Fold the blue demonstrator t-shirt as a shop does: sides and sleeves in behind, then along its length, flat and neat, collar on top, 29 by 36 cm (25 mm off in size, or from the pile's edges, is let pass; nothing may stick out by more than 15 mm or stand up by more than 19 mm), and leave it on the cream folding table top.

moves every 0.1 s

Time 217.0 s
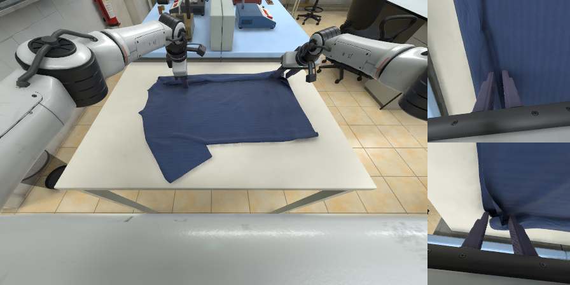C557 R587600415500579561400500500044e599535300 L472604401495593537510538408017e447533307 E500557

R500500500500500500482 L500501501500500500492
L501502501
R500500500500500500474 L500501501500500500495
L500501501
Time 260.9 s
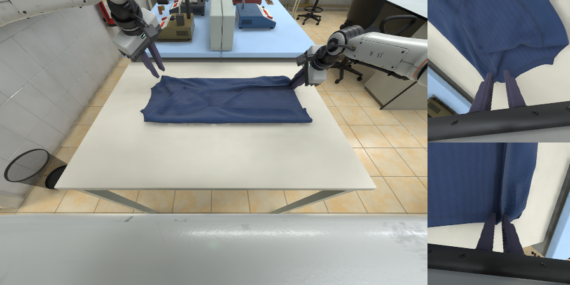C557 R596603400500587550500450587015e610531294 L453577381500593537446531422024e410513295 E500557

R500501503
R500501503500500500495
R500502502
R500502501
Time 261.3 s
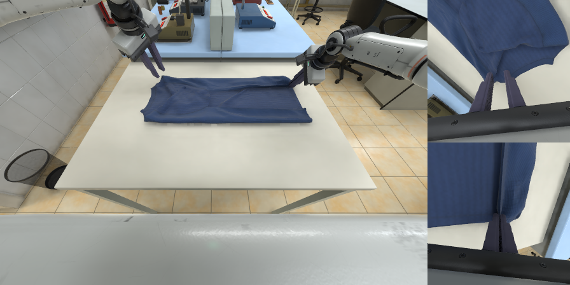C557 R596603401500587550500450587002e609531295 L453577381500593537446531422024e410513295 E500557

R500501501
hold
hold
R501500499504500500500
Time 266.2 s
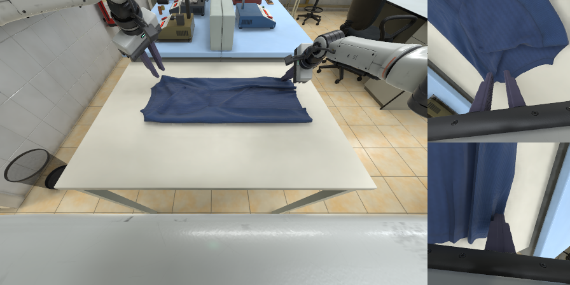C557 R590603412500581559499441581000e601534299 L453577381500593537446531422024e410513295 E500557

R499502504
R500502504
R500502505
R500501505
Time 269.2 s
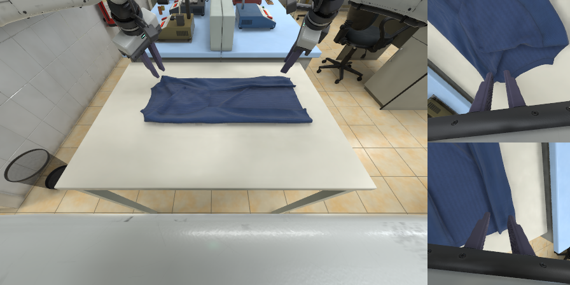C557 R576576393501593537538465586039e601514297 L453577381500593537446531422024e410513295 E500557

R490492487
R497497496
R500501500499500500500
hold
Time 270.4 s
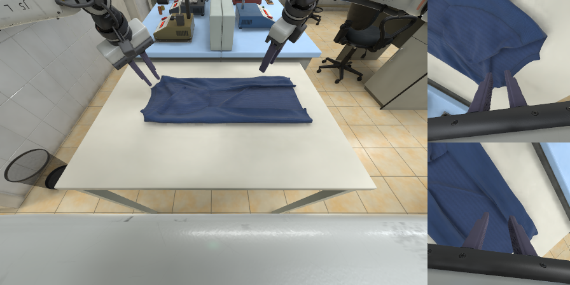C557 R555574389495594534566478572043e593512300 L449579372505593536426528438027e399515288 E500557

R470500501500513507500 L493504484498513502500
R470500500500512508500 L493504483498512502500
R470500500499512508504 L493504483499512503505e488498488
R470500500499513507500e483497504 L493504484499513503500e489500488
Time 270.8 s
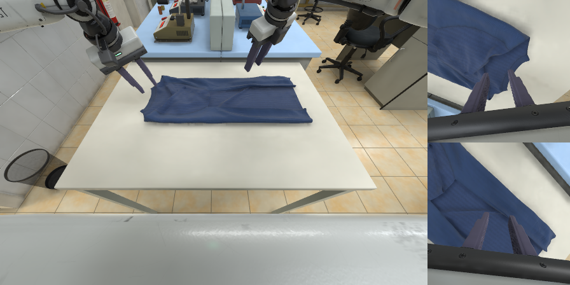C557 R540574389490593534582488555043e587512302 L446581364508594533414523455041e393515283 E500557

R469500500500513507505e483496503 L492504484499513502503e488503489
R469499501500513507500 L492505483499513502500
R469499500500513508500 L493504483499513503500
R469500500500513508500 L493504484499512503500
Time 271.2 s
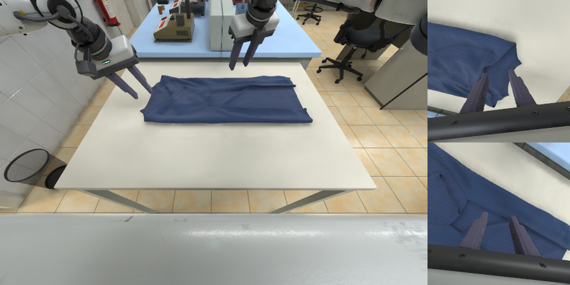C557 R527574389487592536593498537048e579511303 L442583357511595530405519474044e388517278 E500557

R470500500500512508500 L492504484499512502505
R470500500500512507503 L492504483498513502500
R470500501499513507500 L492504483498513502500
R470500501499513508500 L492504484499513503500
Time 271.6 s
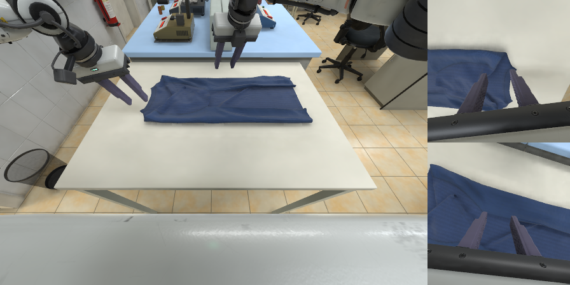C557 R513574389484591538598509519051e571512304 L439584349513596526402516492049e383518273 E500557

R472500500500512507500 L493504485499512503500
R483500500500507504500 L496502490
R494500500 L499501497500502500503
hold
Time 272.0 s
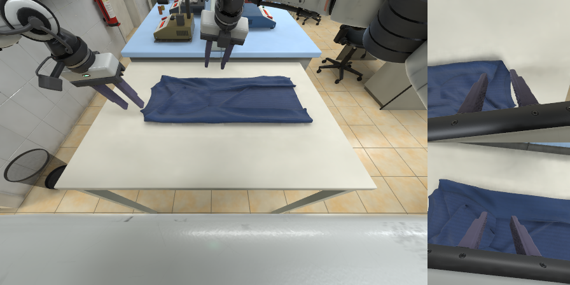C557 R505574389483590540598516507051e566512305 L437585345514596524401513503049e381520270 E500557

hold
L500500500
hold
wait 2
R500501500e501497500 Le500496500
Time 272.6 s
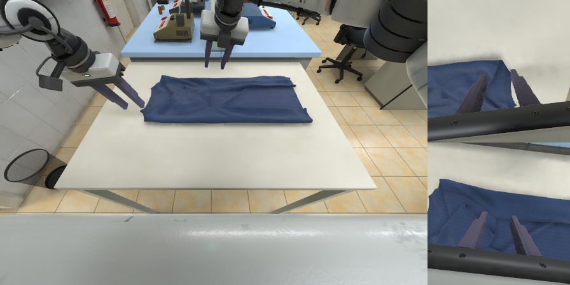C557 R505574389482590540598516508051e566512305 L437585345514596524401513503052e381520270 E500557

Re501494501 L500501500e500493501
R500501500e501493501 Le500491501
Re501492501 Le500490501
Re502491502 Le500489501
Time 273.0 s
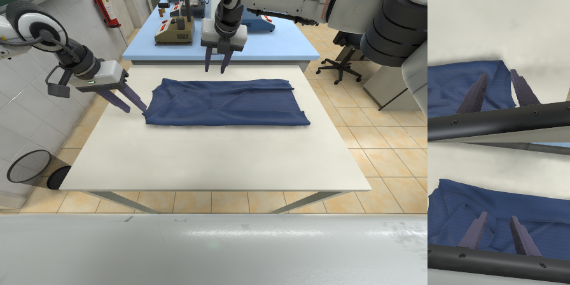C557 R505579389482590540598516508051e566514305 L437590345514596524401513503052e381521270 E500557

Re502489502 Le500487502
Re501489502 Le500486502
Re500489501 Le501487502
Re500490501 Le501488502
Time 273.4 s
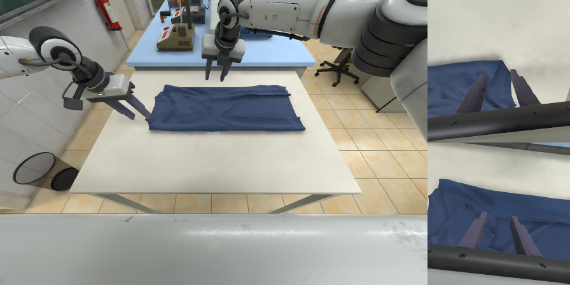C557 R506588389482590540598516508051e566518306 L437599345514596524401513503052e381524271 E500557

Re500491501 Le501488502
R500499500e500492501 L500499500e501489502
Re500494501 Le501492502
hold
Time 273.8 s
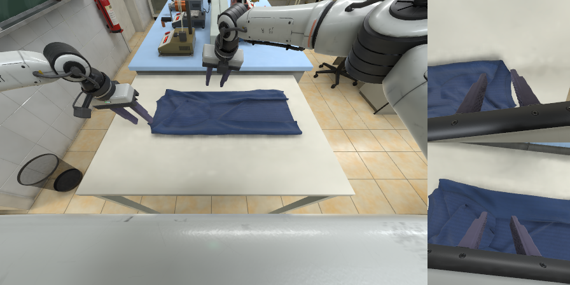C557 R506595389483590540598516508051e566521307 L437606345514596524401513503052e381526272 E500557

Re500497500 Le500496501
hold
hold
hold
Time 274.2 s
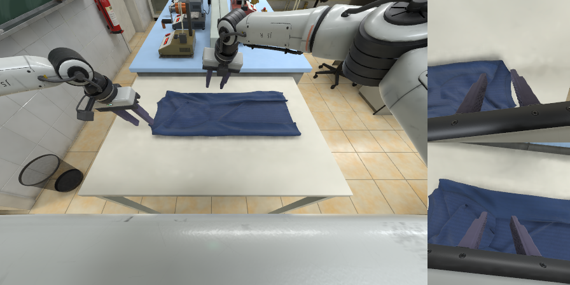C557 R506596389482590540598516508051e566522307 L437607345514596524401513503052e381526272 E500557

hold
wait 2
R501499500 L501499501 B500500501
R502499500 B500500503
R502500500500501500500 L501500501 B500500504
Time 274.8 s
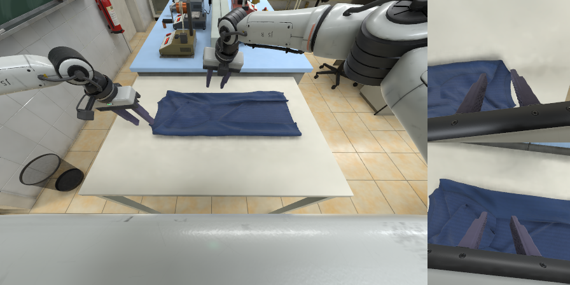C557 R506596389482590540598516508051e567522306 L437607345514596524401513503052e382526272 E500557

R503500500 L502500501500501500500 B500500505
R505500500 L504500502 B500500506
R507500500500501500500 L505500502500501500500 B500500508
R508500500500502500500 L506500502500501500500 B500500509
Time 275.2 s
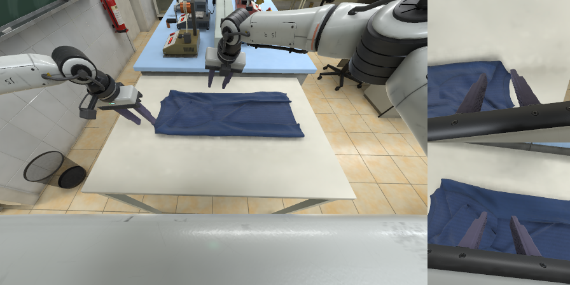C557 R508596389483590540599516506051e569521306 L439607346514596524401513505052e383526274 E500557

R508500500 L507500503500502500500 B500500510
R510500500500502500500 L508500504 B500500511
R512500500 L508500505500502500500 B500500513
R513499500500502500500 L509500505500502500500 B500500514
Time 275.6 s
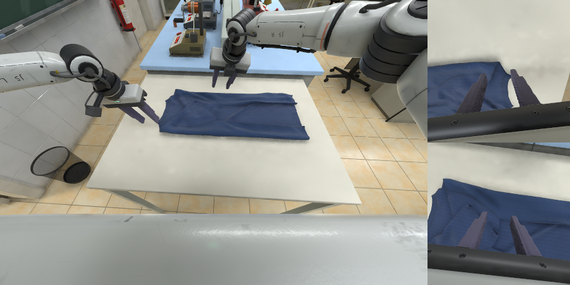C557 R512596389484590540599516504051e572520306 L442607348515596523401513507052e384526276 E500557

R514499499500503500500 L511500505500502500500 B500500515
R516500499500503500500 L513500505500503500500 B500500516
R518501498500503500500 L514500506500503500500 B500500517
R519500498500503500500 L514500507500503500500 B500500518
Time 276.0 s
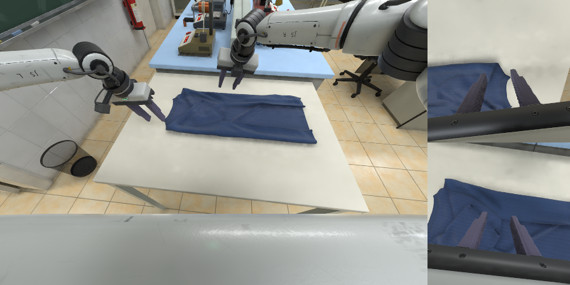C557 R520596388486590541599516499051e578519305 L448607350516596523402513511052e388526281 E500557

R520500498500503500500 L515500507500503500500 B500500518
R521500498500503500500 L517500506500504500500 B500500519
R522500498500504500500 L518500506500504500500 B500500520
R522500497500504500500 L518500507500503500500 B500500521
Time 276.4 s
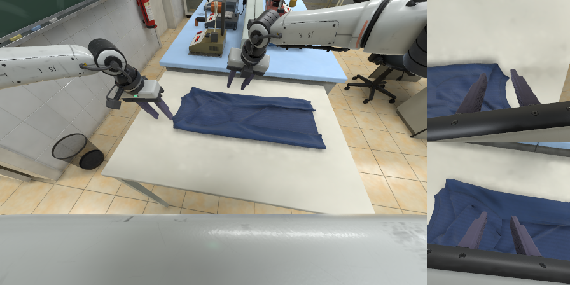C557 R530596387488590542598516494051e585517303 L456607353517596521402513517052e393526286 E500557

R523500496500504500500 L518500507500504500500 B500500522
R524500496500504500500 L519499506501504500500 B500500523
R525500496499504500500 L521499506501504499500 B500500523
R526500495499504500500 L521500507500504499500 B500500523
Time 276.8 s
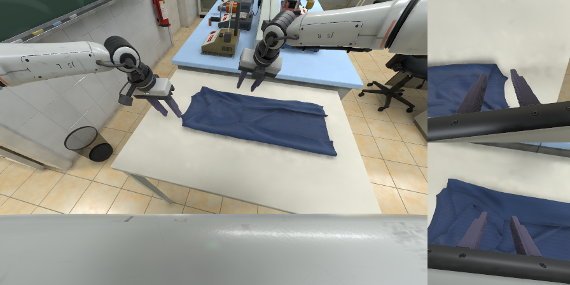C557 R540596386491590543598516487051e593516300 L464607356519596521404514523052e399527291 E500557

R527500494500505500500 L522500506500505500500e517499512 B500500523
R527500493500505500500e516493491 L523500506500505500500e518497512 B500500524
R527500492500504499500 L523500506500505500500 B500500524
R526500492500504500500 L523500505500505500500 B500500525
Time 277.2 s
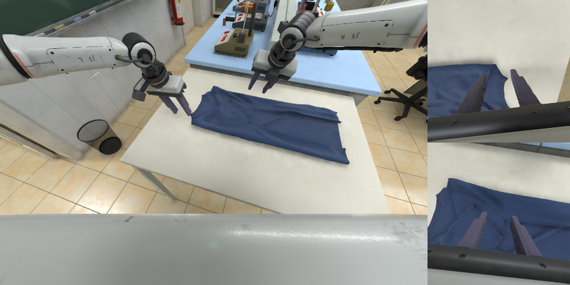C557 R552596382494590544597516481051e601513296 L474607359520596519406514530052e407526296 E500557

R527500492500505500500 L523500504500504500500 B500500525
R528500492499505500500 L524500504500504500500 B500500524
R528500491499505500500 L525500504500505500500 B500500524
R528500490500505500500 L525500504500505500500 B500500524
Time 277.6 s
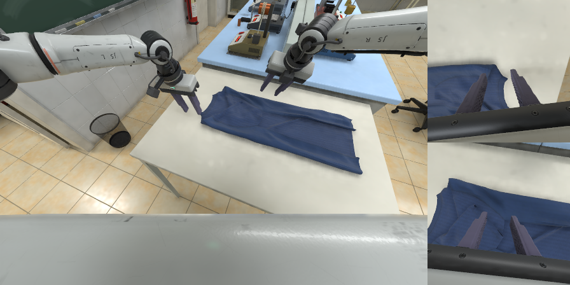C557 R565596379497590543595516473051e609513291 L485607361521596517408514537052e415527301 E500557

R526500489500505500500 L524500503501505500500 B500500524
R526500489500505500500 L523500503501505500500 B500500524
R526500489500505499500 L523500503500505500500 B500500524
R526501489500505499500 L524500502500504500500 B500500523
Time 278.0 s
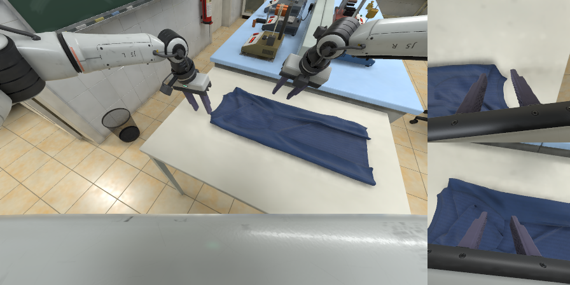C557 R576596374501590544593516466051e616512285 L495607362522596516411513544052e424528304 E500557

R525500489500505500500e514498486 L524500501500504500500 B500500523
R525500488499504500500e514498485 L523499500500505500500 B500500522
R524500488499504500500e514500485 L523499500500505499500 B500500521
R523500487500504500500e514500484 L522500500500504499500 B500500521
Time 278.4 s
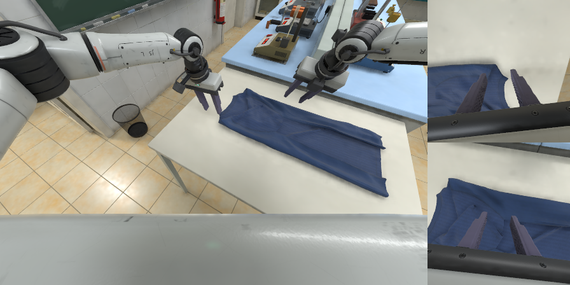C557 R587596369503590544590516460051e623512279 L506607362524596514414514550052e433530306 E500557

R522500487500505500500 L521500500501504500500 B500500520
R521500488500504500500 L521500500501504500500 B500500519
R521501488500504500500 L521500499500504500500 B500500518
R520500488500504500500 L519500499500504500500 B500500518
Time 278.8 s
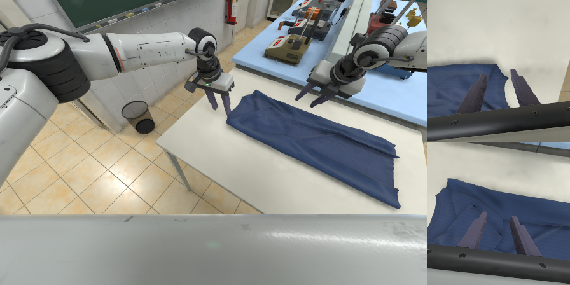C557 R596596363506590544588516455051e628513272 L515607362524596513418514555052e441531307 E500557

R518499488499504500500 L518500499500504500500 B500500517
R517500489499504500500 L517500499500503500500 B500500516
R516501489500503500500 L517500498500503500500 B500500514
R516500489500503500500 L516500498500503500500 B500500513
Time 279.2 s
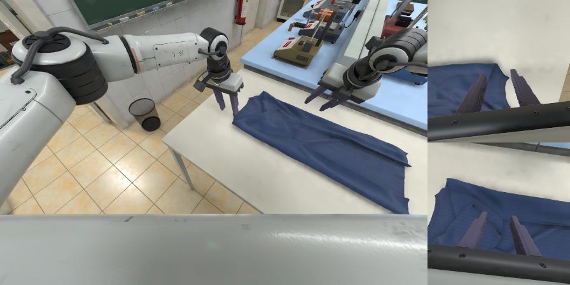C557 R604596358508590543585516450051e633515266 L522607361525596511420514559052e448532307 E500557

R515500490500503500500 L515500498500503500500 B500500512
R513500491500502499500 L513500498501503500500 B500500511
R512500492500502499500 L512500498 B500500510
R510500492500503500500 L511500499500502500500 B500500509
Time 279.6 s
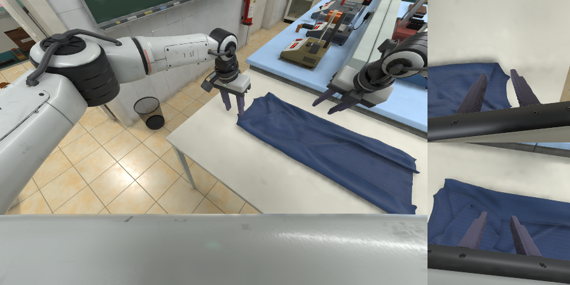C557 R609595355510590543584516447051e636517261 L528607361525596511422513562052e453532306 E500557

R509500493 L510500498 B500500507
R508500494500502500500e503500493 L509500498500502500500 B500500506
R507500494e502499494 L508500499 B500500505
R505500495500501500500 L506500499500501500500
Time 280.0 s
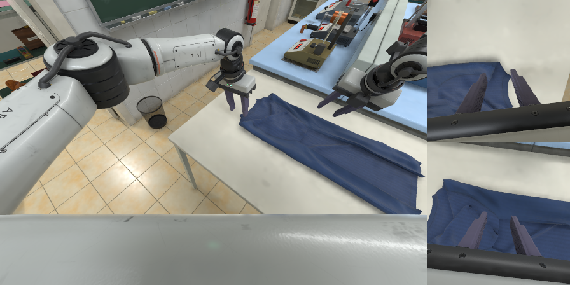C557 R613595352511590543582516445051e637517258 L532607360525596510424513564052e457533306 E500557

R505501496 L505500499500501500500 B500500502
R504500497500501500500 L504500500
R502500498 L502500500
R502500498 L502500500500501500500
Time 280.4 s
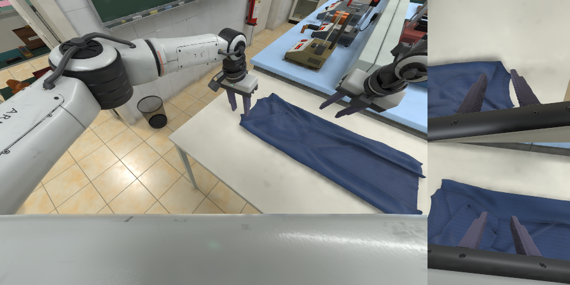C557 R614595351512590542581516444051e638518256 L533606360526596510425513565052e459533305 E500557

R502500499
hold
hold
L500501500
L501504500498496500500
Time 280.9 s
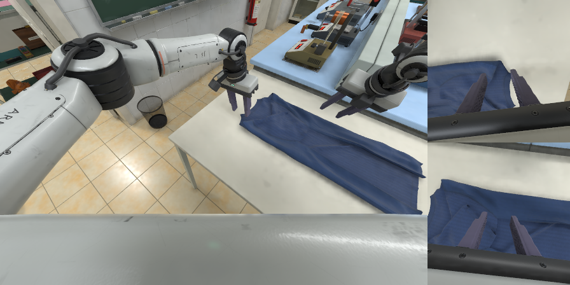C557 R615595350512590542581516444051e638518256 L534607360526596510425513565052e459533305 E500557

L502508501497493501500
L503509501496492501500
L503509501496491500500
L503510501496491500500
